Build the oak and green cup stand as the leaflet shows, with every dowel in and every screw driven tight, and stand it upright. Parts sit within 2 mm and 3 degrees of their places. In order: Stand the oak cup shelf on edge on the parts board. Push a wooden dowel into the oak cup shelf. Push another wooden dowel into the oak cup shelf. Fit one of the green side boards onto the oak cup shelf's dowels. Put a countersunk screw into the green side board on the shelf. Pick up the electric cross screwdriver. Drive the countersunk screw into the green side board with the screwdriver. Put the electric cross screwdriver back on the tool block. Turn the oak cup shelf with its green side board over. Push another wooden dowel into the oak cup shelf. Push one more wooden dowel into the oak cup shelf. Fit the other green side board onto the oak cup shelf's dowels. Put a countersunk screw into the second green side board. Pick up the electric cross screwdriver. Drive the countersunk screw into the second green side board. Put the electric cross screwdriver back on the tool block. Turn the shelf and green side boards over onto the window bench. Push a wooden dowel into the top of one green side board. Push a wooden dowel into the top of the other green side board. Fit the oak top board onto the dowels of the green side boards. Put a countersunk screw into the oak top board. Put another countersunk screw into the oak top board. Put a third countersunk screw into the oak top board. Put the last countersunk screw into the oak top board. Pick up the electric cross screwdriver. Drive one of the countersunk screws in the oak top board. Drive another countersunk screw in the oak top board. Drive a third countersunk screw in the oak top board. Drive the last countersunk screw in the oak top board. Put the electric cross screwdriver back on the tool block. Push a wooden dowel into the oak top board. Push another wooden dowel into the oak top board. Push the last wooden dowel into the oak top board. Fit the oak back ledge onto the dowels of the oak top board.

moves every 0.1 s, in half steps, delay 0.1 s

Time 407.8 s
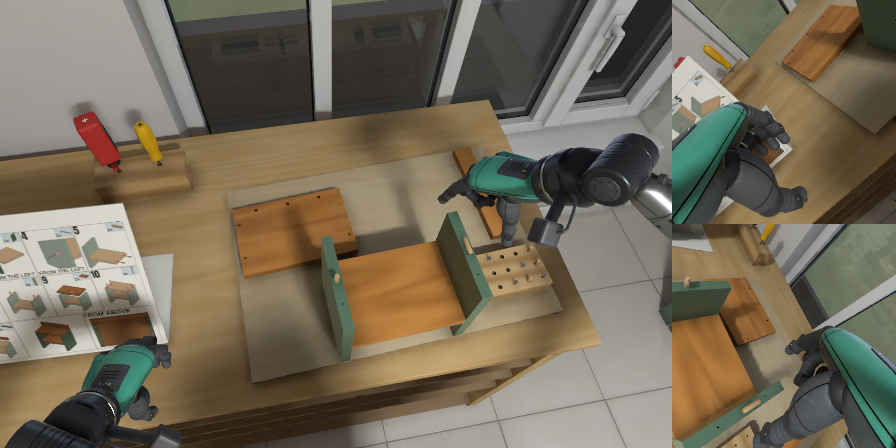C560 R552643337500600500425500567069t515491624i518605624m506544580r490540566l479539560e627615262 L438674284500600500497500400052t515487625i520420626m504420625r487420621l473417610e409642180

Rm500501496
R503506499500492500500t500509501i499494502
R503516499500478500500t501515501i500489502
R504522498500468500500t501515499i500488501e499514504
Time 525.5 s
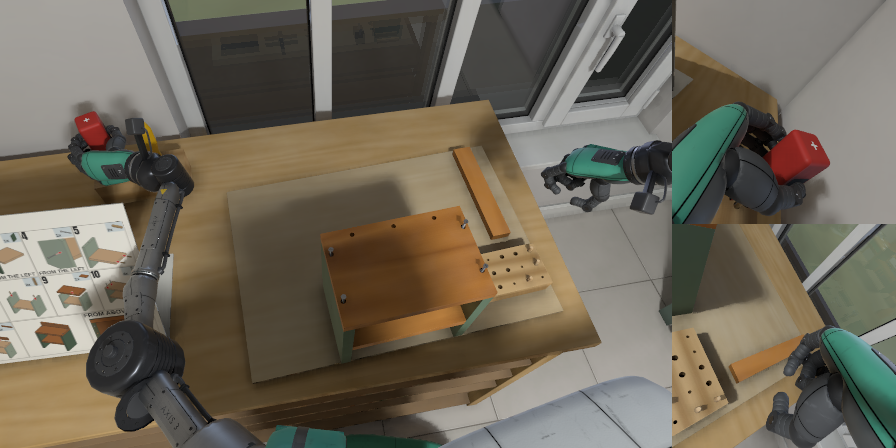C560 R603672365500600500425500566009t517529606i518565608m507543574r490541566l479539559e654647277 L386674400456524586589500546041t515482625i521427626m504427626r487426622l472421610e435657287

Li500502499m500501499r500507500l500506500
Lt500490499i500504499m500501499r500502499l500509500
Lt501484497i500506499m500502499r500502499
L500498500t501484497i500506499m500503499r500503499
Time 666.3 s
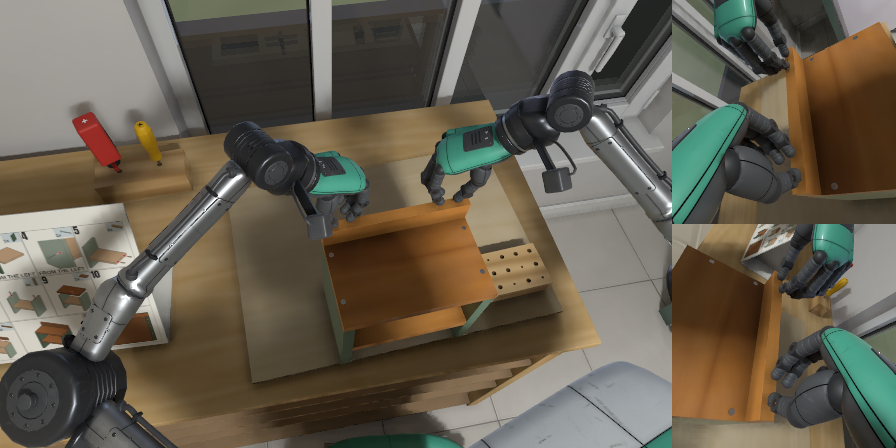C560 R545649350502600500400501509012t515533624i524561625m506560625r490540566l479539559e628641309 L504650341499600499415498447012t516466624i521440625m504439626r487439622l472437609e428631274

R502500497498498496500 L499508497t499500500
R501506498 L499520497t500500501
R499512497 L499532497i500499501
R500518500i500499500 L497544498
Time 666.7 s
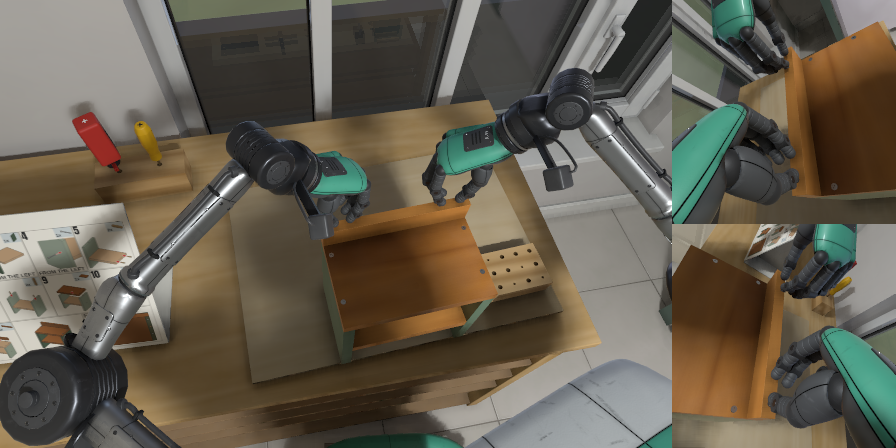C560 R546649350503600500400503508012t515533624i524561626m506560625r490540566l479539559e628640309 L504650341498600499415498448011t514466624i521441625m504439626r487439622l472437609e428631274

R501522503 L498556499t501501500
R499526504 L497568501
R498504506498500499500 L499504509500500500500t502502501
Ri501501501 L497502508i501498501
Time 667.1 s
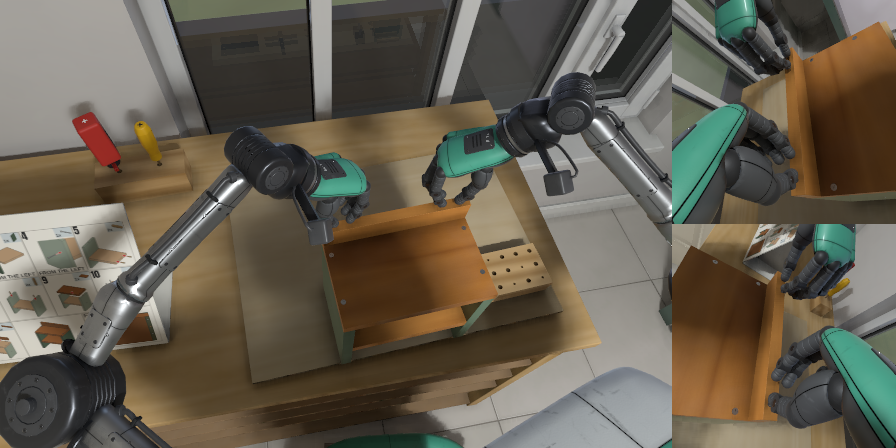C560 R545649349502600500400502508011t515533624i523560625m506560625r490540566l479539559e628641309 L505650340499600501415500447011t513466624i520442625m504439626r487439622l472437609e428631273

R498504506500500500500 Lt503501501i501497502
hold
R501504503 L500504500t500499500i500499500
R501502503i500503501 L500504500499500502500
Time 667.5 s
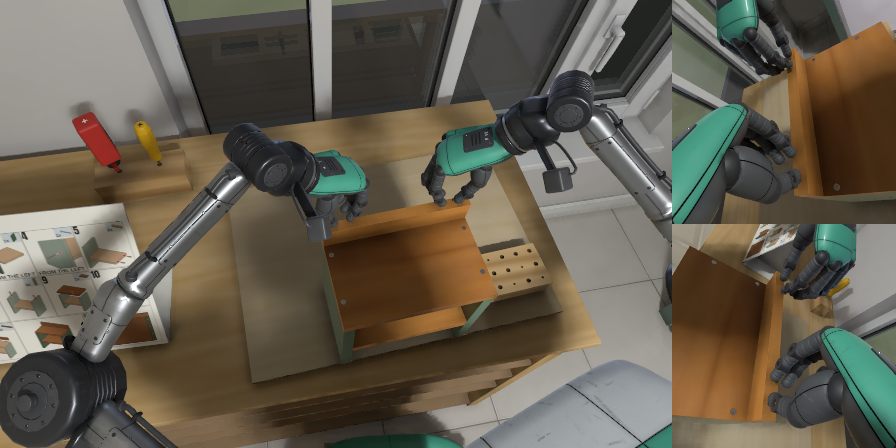C560 R545649350502600500400502508011t515533624i524559625m506560625r490540566l479539559e628641309 L504650341499600501415500447013t516467625i521440626m504439626r487439622l472437609e428631273

R502498501499500497500 L499502497496502502500
R503498499 L499500494495502504500
R500510500i500502500 L499504497495502504500
R501522498i500500499 L499510497
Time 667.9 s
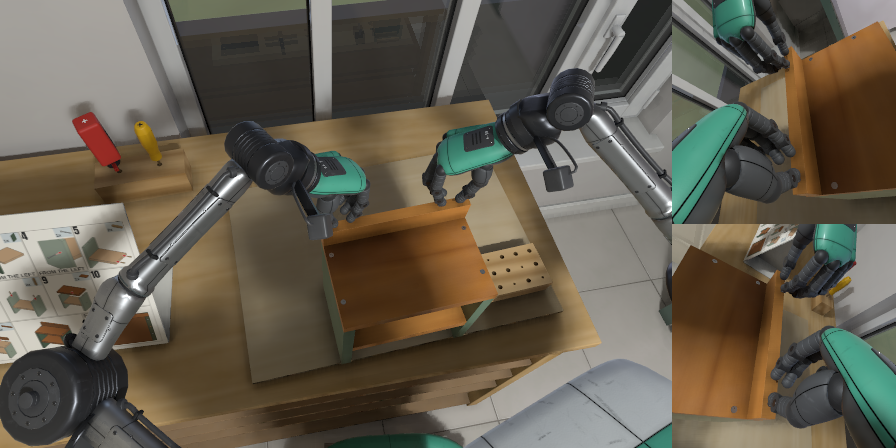C560 R546648350503600500400503508012t515533624i524561626m506560625r490540566l479539559e628640309 L504650341498600499415498448012t516467625i521439626m504439626r487439622l472437609e428631274

R503534499 L499516497
R502544501 L500520500
R502556501 L499526502
R501566503 L499530502
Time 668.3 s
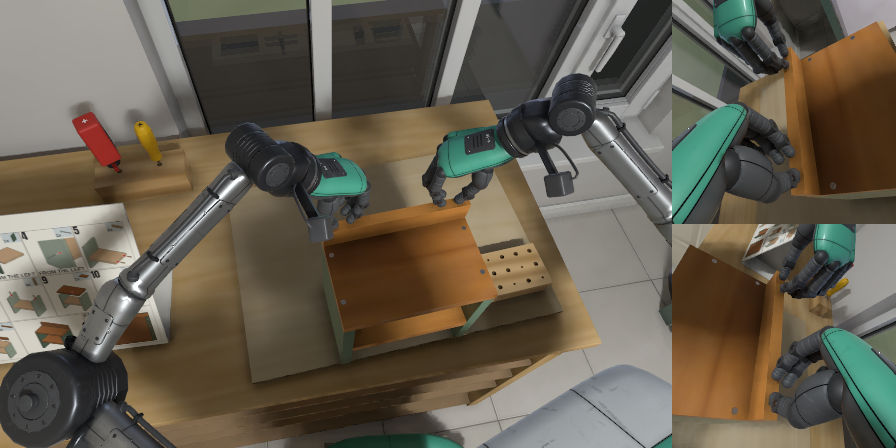C560 R545649349502600501400501509011t514534624i523560625m506560625r490540566l479539559e629641308 L504650340498600499415498448012t515467625i521440625m504439626r487439622l472437609e428631274

R501568506i501501501 L498530503496500502500i500499500
R498504511498500499500 L498504511498500499500
Rt502499501 Lt501501500
Ri501501502
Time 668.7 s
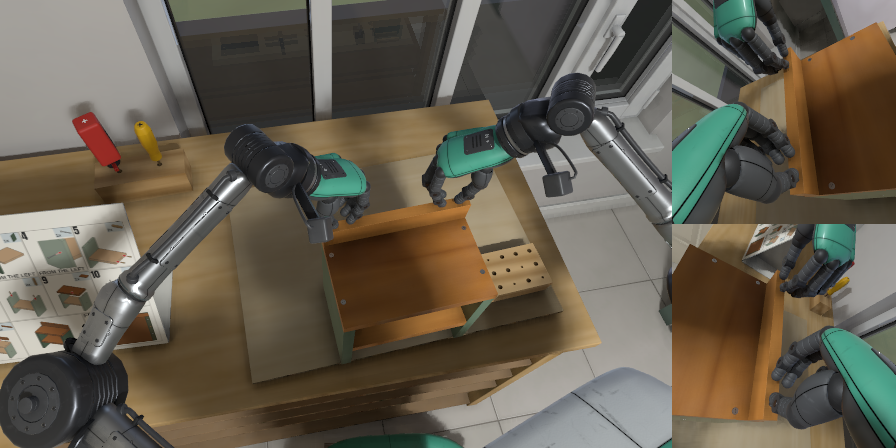C560 R545648350502600501400502509012t515533624i524561625m506560625r490540566l479539559e628641309 L504650340499600499415499448012t516466625i521439625m504439626r487439622l472437609e428631274

Ri500500501
hold
R502496501500500500500 L499494502t498500500
R504472501t499500500 L497468501t498500500
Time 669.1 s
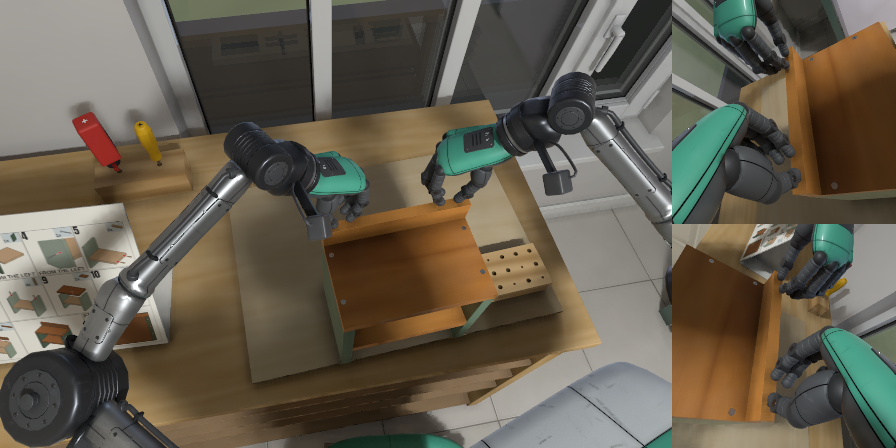C560 R545649350501600502400501509012t516533625i524560626m506560625r490540566l479539559e628642309 L504650341499600499415498448012t516467624i521439625m504439626r487439622l472437609e428631274

R512448493t499496500i500504500m500504500 L493446493t499505500i500495501m500495500r500495500l500495500
R526444479t500491500i500510499m500510500 L478442476t500511500i500490500m500490500r500490500l500490500
R543456464t500486500i500514499m500515500 L463454459t500515500i500485500m500485500r501489500l500487500
R554464454t500483500i500517500m500517500 L450464448t500517500i500483500m500483500r501488500l500486500
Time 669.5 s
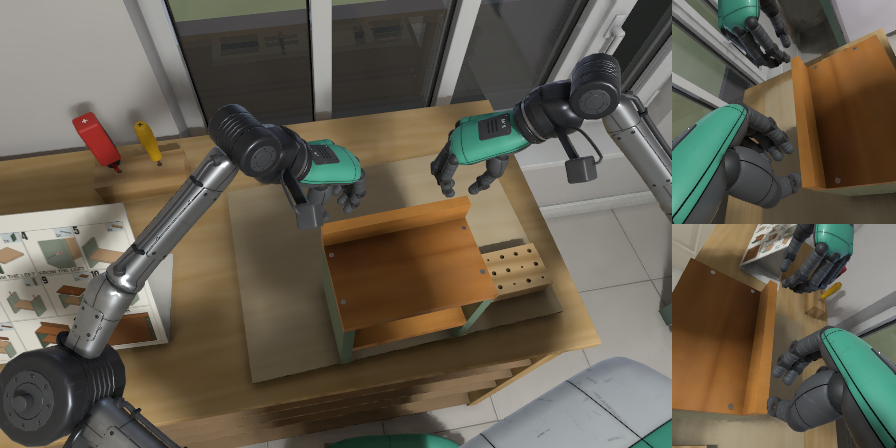C560 R549640348501600502400501509024t515527625i524567625m506566625r490540566l479539559e629638309 L501640338499600499415498448026t515474624i521432625m504433625r487432622l473430609e428629274

R560468453t500482500i500518500m500518500e551492474 L447470446t500518500i500483500m500482500r500486500l500482500
R561470454t500482500i500518500m500518500e550490471 L444472447t500518500i500483500m500482500r500483500l500485499
R552474460t500482500i500517500m500518500 L453474455t500518500i500483500m500482500r500481500l500487497
R530488476t500482499i500515500m500517500 L473486475t500518499i500486500m500483500r500479499l500489495
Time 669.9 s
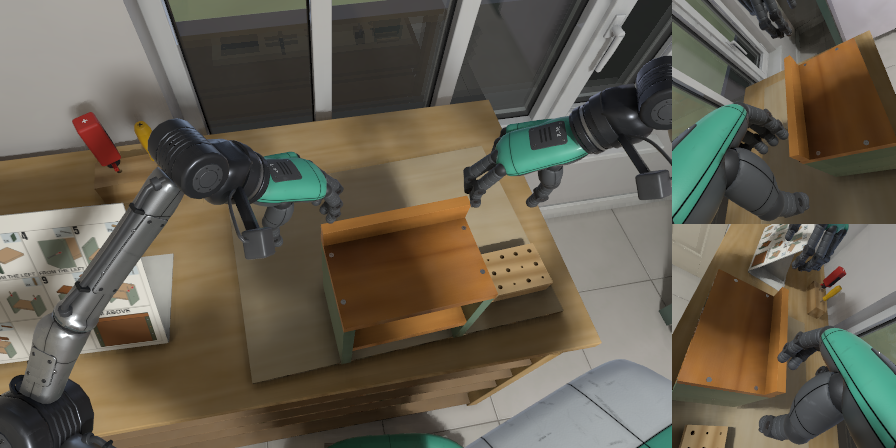C560 R561633338501600502400501509068t515506625i524589626m506589625r490540566l479539559e639637303 L490634327499600500415499447070t515495625i521410626m504410626r488414622l472409609e423628263

Rt500485498i500514499m500514500 Lt500514498i500490499m500487499r500483499l500491496
R501502503 L499502502i500492498l500492496
Ll499493496
hold
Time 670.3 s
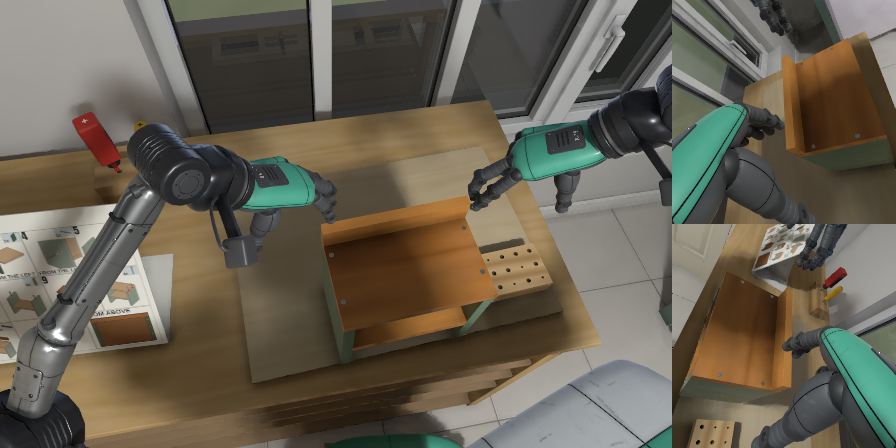C560 R564632337501600502400501509096t515488623i524605624m506605626r490540566l479539559e642636302 L488633325499600499415498448096t515512623i521396624m504395625r488394621l473400605e421628259

Li500499500r500499500l499496498
R501498498
hold
hold
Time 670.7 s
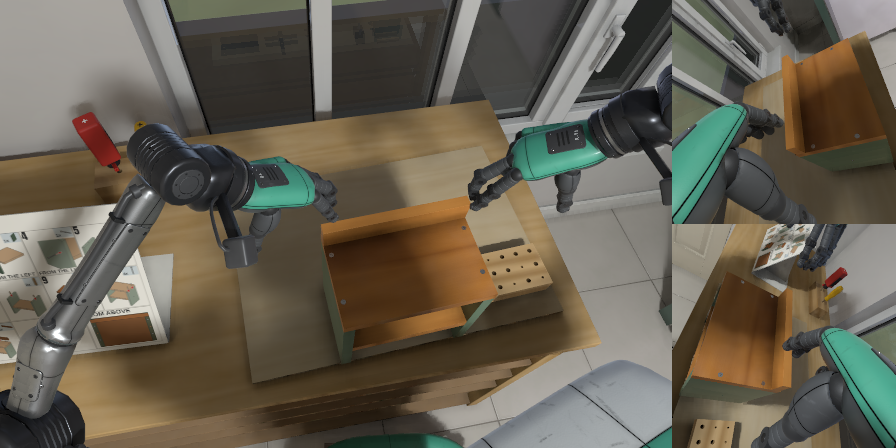C560 R564632336501600502400501509096t515488623i524606624m506606626r490540566l479539559e642636302 L488633325499600499415498448096t515512623i521394624m504394625r488393621l472396602e421628259

hold
hold
hold
hold
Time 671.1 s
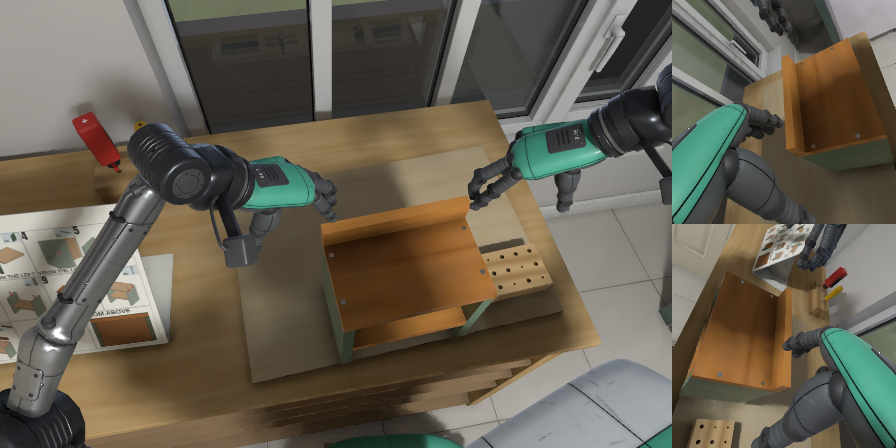C560 R564632336501600501400501509096t515488623i524606624m506606626r490540566l479539559e642636302 L488633325499600499415498448096t515512623i521394624m504394625r488393621l472395602e421628259

hold
hold
hold
hold
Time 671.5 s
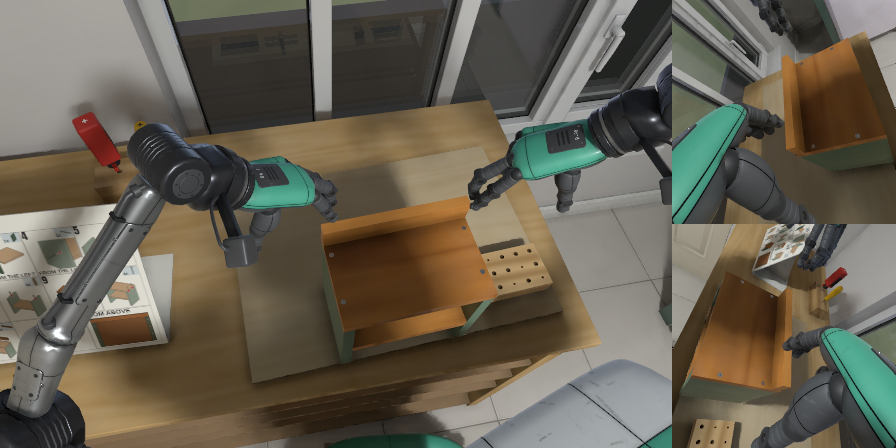C560 R564632336501600501400501509096t515488623i524606624m506606626r490540566l479539559e642636302 L488633325499600499415498448096t515512623i521394624m504394625r488393621l472395602e421628259

hold
hold
hold
hold
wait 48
done
